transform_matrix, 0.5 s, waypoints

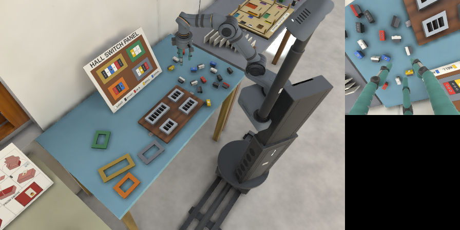R 493 392 1115, 6 -6 -100, -75 65 -8, 63. Base. Camera -592 906 2219, 53 -22 -82, -36 -93 1
matrix: -0.654 -0.755 0.056 0.493 -0.757 0.651 -0.063 0.392 0.011 -0.084 -0.996 1.115; gripper: 0.063
base: 0.000 0.000 0.000

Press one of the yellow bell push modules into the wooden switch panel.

matrix: -0.011 -0.988 0.155 0.544 -1.000 0.010 -0.009 0.414 0.007 -0.155 -0.988 1.083; gripper: 0.062
